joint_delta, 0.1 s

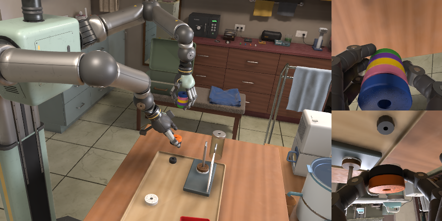R joints 97 -4 -116 94 -47 -27 61, 543 175 115, 49 32 -81, -56 83 -1, 40, tips 0 -30 145, 23 78 145, 0 27 146, -23 79 145. L joints 120 56 -125 105 -77 13 127, 508 358 197, 0 0 -100, -99 15 0, 41, tips 0 28 145, 23 -23 146, 0 -30 147, -23 -21 145. Torso joints 816. Base. Camera 830 -825 760, -29 85 -44, 94 35 6

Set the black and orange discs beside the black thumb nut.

R463486459477549479472485t500517495i500500500m500475492r500498500 L500499500500501500501485t500491498i500503499m500512497r500500500 B500500500
